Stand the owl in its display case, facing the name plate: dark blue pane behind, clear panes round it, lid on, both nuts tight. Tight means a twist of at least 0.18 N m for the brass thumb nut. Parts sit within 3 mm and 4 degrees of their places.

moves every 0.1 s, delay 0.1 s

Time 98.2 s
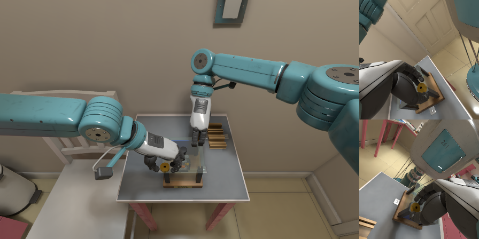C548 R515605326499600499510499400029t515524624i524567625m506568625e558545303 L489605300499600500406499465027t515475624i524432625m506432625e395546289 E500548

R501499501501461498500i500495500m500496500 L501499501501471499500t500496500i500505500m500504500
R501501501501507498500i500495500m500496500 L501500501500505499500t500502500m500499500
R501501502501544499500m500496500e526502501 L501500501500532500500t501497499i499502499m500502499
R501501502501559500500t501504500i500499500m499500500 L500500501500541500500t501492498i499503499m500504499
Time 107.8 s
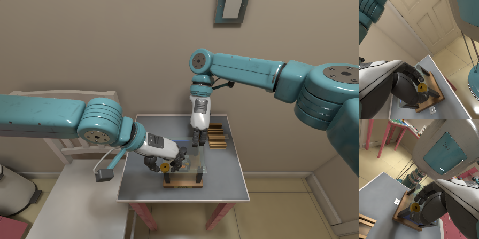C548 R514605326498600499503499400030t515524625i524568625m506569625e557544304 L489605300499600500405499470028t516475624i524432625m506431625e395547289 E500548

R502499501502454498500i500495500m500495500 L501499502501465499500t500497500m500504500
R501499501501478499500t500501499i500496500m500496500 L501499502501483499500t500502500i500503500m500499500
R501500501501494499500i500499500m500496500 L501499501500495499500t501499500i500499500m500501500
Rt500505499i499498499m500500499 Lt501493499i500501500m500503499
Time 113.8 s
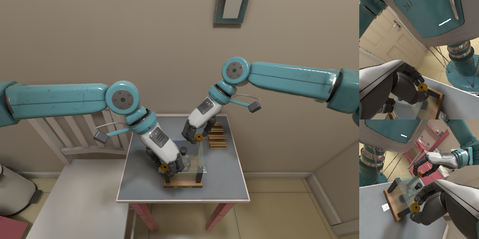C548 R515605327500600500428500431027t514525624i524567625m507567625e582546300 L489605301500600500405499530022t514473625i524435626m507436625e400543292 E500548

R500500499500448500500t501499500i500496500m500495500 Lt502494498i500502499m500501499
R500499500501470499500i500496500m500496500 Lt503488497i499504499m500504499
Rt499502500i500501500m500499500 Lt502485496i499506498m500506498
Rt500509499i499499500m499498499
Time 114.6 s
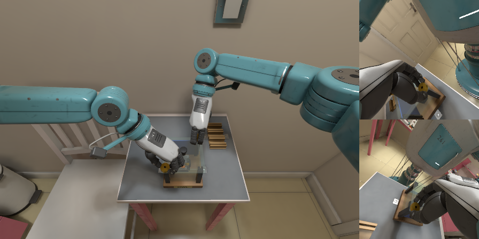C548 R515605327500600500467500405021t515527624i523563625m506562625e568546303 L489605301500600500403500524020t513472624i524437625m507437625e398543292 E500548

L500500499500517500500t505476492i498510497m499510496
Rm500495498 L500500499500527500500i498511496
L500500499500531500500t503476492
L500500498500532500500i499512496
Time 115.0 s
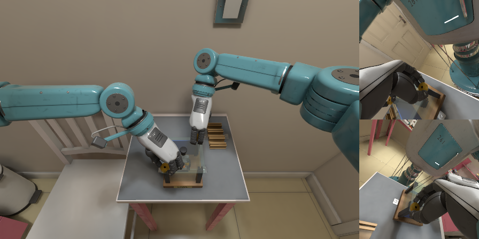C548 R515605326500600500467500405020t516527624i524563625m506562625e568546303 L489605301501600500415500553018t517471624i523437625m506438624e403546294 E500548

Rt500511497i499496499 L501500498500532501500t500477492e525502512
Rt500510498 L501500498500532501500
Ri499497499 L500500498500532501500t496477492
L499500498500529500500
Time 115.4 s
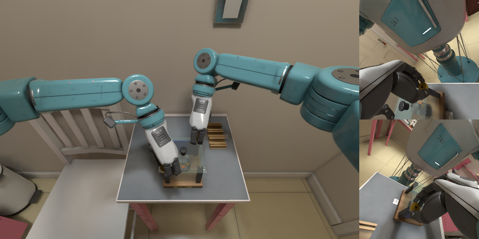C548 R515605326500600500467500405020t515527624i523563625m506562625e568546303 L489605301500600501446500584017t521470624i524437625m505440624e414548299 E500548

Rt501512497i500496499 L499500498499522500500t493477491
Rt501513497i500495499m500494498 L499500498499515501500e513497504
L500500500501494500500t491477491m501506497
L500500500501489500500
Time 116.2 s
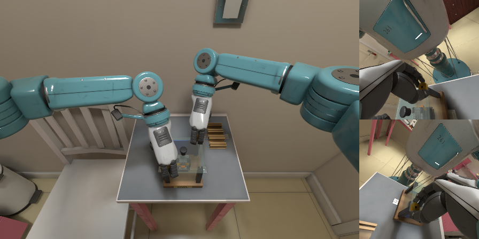C548 R515605326500600500467500406020t515527625i524562625m506561625e568546303 L489605301501600501455500589017t518470624i525437625m506438624e416548299 E500548

R500500500500519500500t502524492i498490496m499489495 L500498499t501500500i499500500m499500500
R500500500500528500500t502522493i498490497m500489496 Lt501501500i500499500m500499500
R500499499500531500500t503518495i499493498m500491497 Lt500501500i500498500m500498500
R500499499500531501500t505520494i499492498m500490496e532497492 L500499500t499501500i500498500m501497500
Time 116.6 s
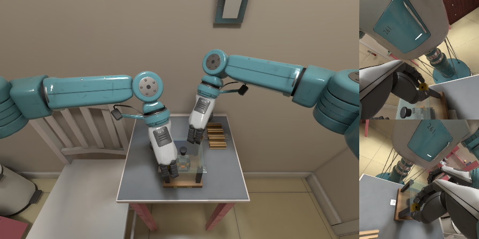C548 R515605326501600500433501426018t511528624i524561625m507562626e578546301 L489605301501600501455500589023t519473625i524435625m506437624e416547300 E500548

R499500500500531501500t507523493i498491497m499488495 Lt499501500i500497500m500497500
R499500500500531500500t509525492i498491497m499486494 Lt500501499
R499500500500532500500t511525492 Lt500501499
R499500501500528501500t513525492
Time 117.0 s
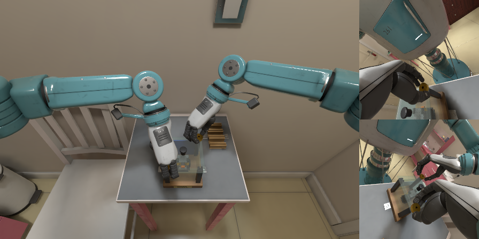C548 R514605327500600501408501462017t508529624i524560625m507561626e590545297 L489605301501600501455500590026t519475624i524432625m506434624e416547300 E500548

R500500500500500500500
Lt498500500m500498500
Rt514524492i497489496 Li500499500
Lt497500501m501498501
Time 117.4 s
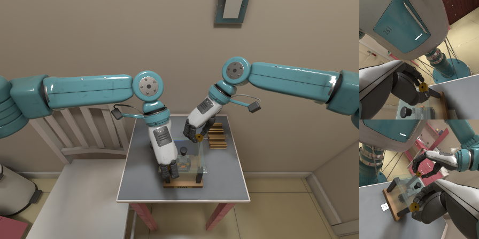C548 R514605327500600501410501457017t511529624i524561625m507560625e590546297 L489605301501600501456500590027t517475624i524432625m506433624e416547299 E500548

hold
R500500500500500500500t513525491m499490495 Li499500500
hold
hold
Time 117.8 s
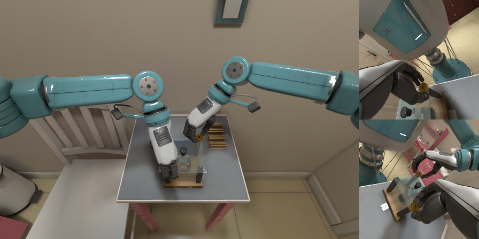C548 R514605327500600501410500457017t512529624i524562625m506560625e590546297 L489605301501600501455500590028t515475625i524431625m507432625e416547300 E500548

hold
Rt513524492i498487496
R500500500500500500500
hold
R500500499
Rt513524491i497486495m499491496
Rt509516496i498491497m499494498
R501500496t502504499i499498499m500499499
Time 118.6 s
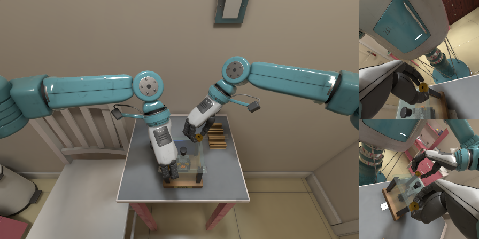C548 R514605327500600501409500457017t513529624i525563625m506559625e590546297 L489605301501600501455500590028t515475625i523431625m507432625e416547299 E500548

R501500495499499499500t500499500i500501500m501501500
Rt501499500i500502500m501502500
Rt502499500i500503500m500502500
Rt502499500i500503500m500502500
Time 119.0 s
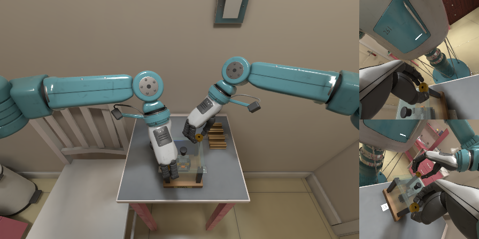C548 R514605327500600501410500457023t511525624i524564625m506562625e590546297 L489605301501600501455500590028t515475625i523431625m507432625e416547300 E500548

Rt503497500i500505500m500507500
Rt503498500m500508500
Rt503499500
Rt501501500i499500500m500502500
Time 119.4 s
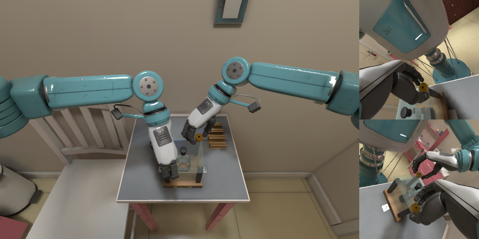C548 R514605326501600500410501457031t515523624i524569625m506569625e590546297 L489605301501600501455500590028t515475625i523431625m507432625e416547300 E500548

hold
Rm500499500
R501497500t500499500i500502500m500501500 L500496500t500502500i500498500m500498500
R501487500 L500486500
R504476499 L496476500
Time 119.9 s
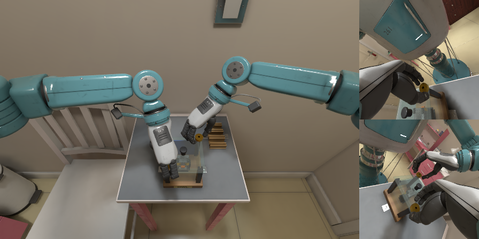C548 R515603326501600500410501457032t515523624i524570625m506570625e590545297 L489602301501600501456500590031t515476625i523430625m507430625e416546300 E500548

R514469498 L485469500
R525467497 L475467499
R532469496e525483487 L468470500e472482489
R533474495e524484486 L467475500
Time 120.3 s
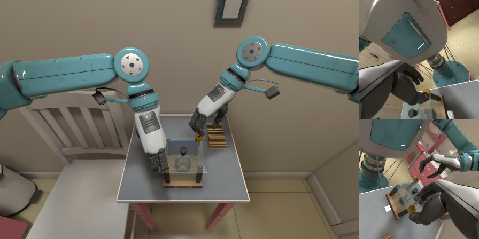C548 R524590325500600501410501457033t515523624i524571625m506571625e598539293 L480589301501600501455499589032t515477625i524430625m507430625e407540297 E500548

R527480496 L473481500
R518487498 L482487500
R509494499 L491494500
L497498500
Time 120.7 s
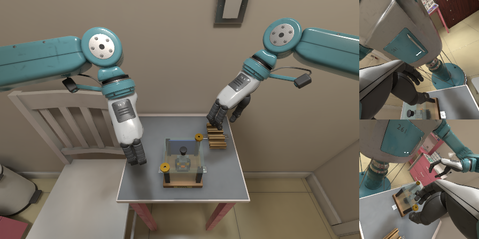C548 R532583324500600500410501457033t515523624i524571625m506571625e604536290 L472583301501600501455500590032t515477625i524430625m507430625e401537293 E500548

hold
hold
hold
hold
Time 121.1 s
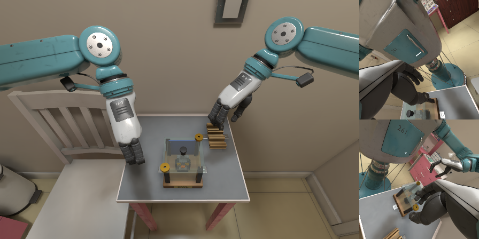C548 R532583324501600500410501457033t515523624i524571625m506571625e604536290 L472583301501600501456500590032t515477625i524430625m507430625e401537293 E500548

hold
hold
hold
hold
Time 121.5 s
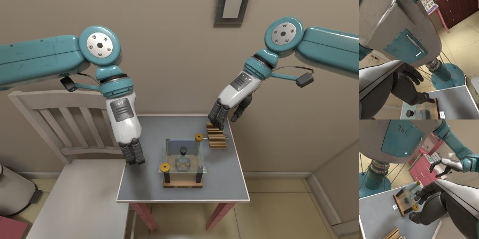C548 R532583324501600500410501457033t515523624i524571625m506571625e604536290 L472583301501600501455500590032t515477625i524430625m507430625e401537293 E500548

done
